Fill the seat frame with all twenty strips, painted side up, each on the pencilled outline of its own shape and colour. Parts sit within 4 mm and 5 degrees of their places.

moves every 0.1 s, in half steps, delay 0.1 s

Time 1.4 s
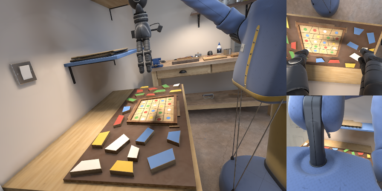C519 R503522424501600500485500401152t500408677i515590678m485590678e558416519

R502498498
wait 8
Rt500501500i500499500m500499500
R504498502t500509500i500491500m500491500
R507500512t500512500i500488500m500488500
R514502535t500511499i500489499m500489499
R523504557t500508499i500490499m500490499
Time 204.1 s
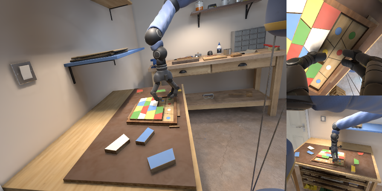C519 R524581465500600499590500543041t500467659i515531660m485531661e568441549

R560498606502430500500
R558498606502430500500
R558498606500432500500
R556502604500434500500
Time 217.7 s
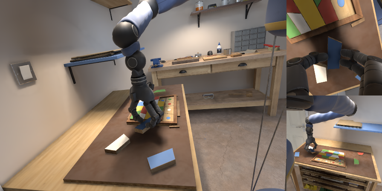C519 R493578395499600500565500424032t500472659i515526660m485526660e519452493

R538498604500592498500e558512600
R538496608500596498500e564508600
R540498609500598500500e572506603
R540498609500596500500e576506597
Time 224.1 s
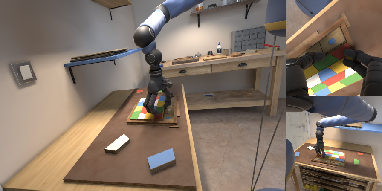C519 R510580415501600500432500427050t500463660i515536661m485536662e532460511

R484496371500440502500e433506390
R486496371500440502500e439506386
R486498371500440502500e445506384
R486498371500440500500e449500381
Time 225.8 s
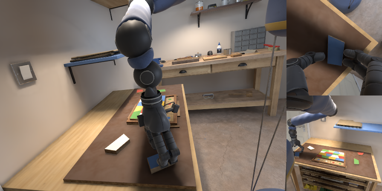C519 R501584349500600500533500406050t500463660i515536661m485536662e507457449

R508510494500502502500
R508516494
R504516496
R502510498
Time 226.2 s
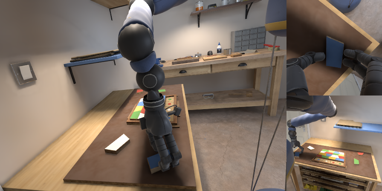C519 R502587349499600500532500405050t500463660i515536661m485536662e507459448

hold
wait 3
Rt500504499i500496499m500496499
Rt500505499i500495499m500490499
Rm500490499
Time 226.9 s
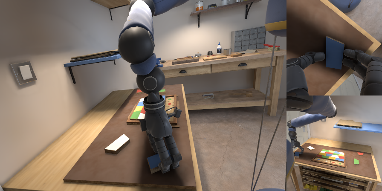C519 R502588349499600500532500405047t500465659i515534661m485534661e507460448

Ri500496499m500497499
Rt500498500i500494500m500499499
Rt500499499i500499499m500497498
Rt500502499i500498499m500496498
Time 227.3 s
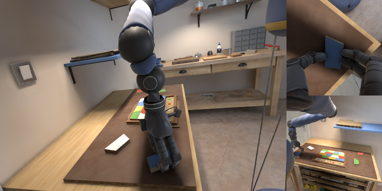C519 R502588349499600500532500405043t500464660i515529660m485529660e507460448

Rm500496499
Rt500504499
Rm500496499
R502496498t500505498i500498499m500495498
R502488498
R502480498
R502468500t500506498i500497499m500494498
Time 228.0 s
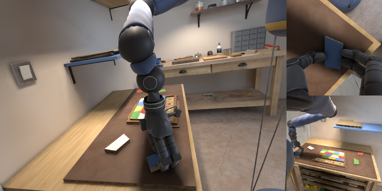C519 R502587349499600500532500405043t500464659i515529660m485529660e507459448

R504460504500498500500
R507460520500490500500e497468524
R513466543500480498500
R520478575500466498500
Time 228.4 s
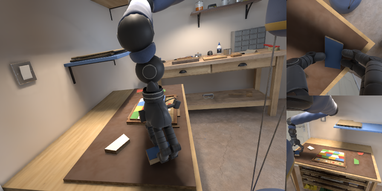C519 R503579352499600500537500407043t500464659i515529660m485529660e507453454

R524488606502454500500
R529496624502448500500
R532498630500444498500e533470620
R532498632500442498500
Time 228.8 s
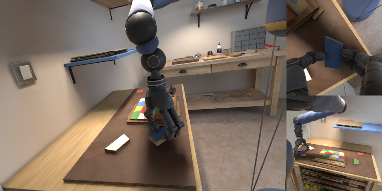C519 R508577375499600500566500425043t500464659i515529660m485529660e512447478

R530496626500444500500
R529498616502448500500
R528498606502452498500e548480595
R523500588502460498500e543484579
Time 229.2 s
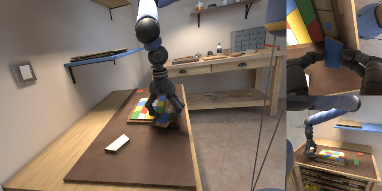C519 R515577405500600500592500462043t500464659i515529660m485529660e522442501

R518502569500470500500e540488567
R513504549500478500500
R508502535502486500500
R505502518502492500500
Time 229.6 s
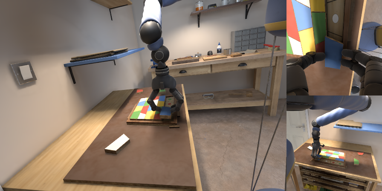C519 R517578416500600499598500478043t500464659i515529660m485529660e529440511

R504500506
hold
hold
hold
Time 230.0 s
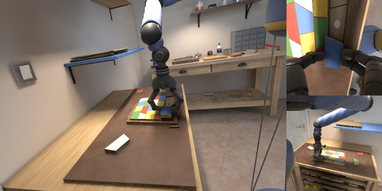C519 R518579418500600500598500480043t500464659i515529660m485529660e529440512

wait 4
R508500494
R514502493
R512502495500498500500
R506502498
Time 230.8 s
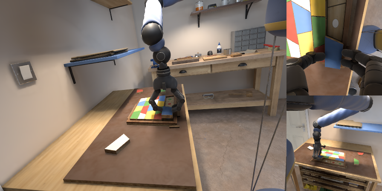C519 R519580417500600500598500481043t500464659i515529660m485529660e529441512

R502506498
R502510498
R500510498
R498508500
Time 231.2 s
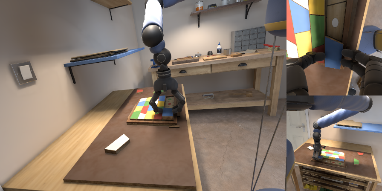C519 R519582417500600500598500481043t500464659i515529660m485529660e529443511

R498508500
R500510500
R502508496
R502504494
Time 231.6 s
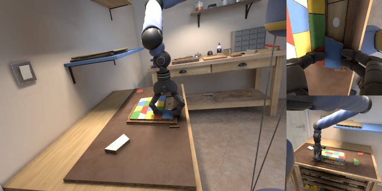C519 R519585417500600500598500481043t500464659i515529660m485529660e529444511

R502502496
hold
hold
Rt500503499i500498500m500496499
Rt500500501i500499500m500499500
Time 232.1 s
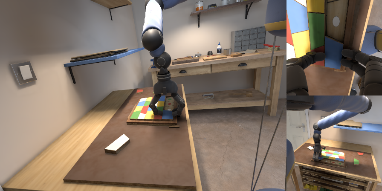C519 R519585417500600500598500481043t500464659i515530660m485529660e529445511

Rt500499501i500502500m500502500
Rt500497505i500503500m500503500
hold
hold
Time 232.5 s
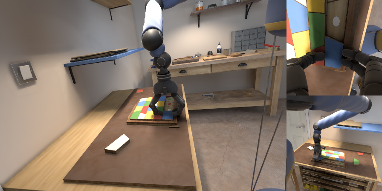C519 R518585417499600500598501481044t500465660i515531660m485531661e529444511

Rt500495504
R502504498t500493504
hold
Rt500492503
Rt500493502
Rt500495499
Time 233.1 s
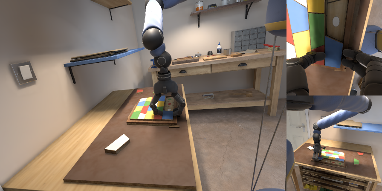C519 R519584417499600500598501481046t500464662i515532660m485532661e529444511

Rt500494500
Rt500494500
Rt500494500
hold
